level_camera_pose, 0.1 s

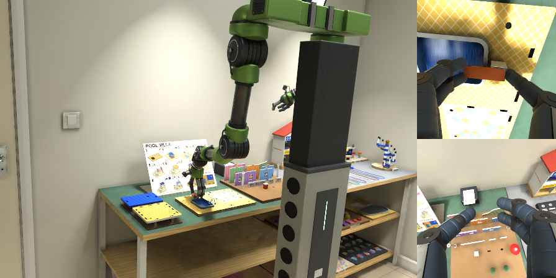R 418 194 2077, -36 61 71, 88 -2 47, 29, tips 0 -24 146, 12 22 147, -12 22 147. L -32 628 1741, 4 100 -6, -54 7 84, 51, tips 0 34 145, 12 -34 147, -12 -35 147. Base. Camera 680, 1 19 98, 100 -5 0
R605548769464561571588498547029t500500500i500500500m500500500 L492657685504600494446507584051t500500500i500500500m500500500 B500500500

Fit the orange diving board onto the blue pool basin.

L492657685504600495446507584036t500490498i500509499m500509499
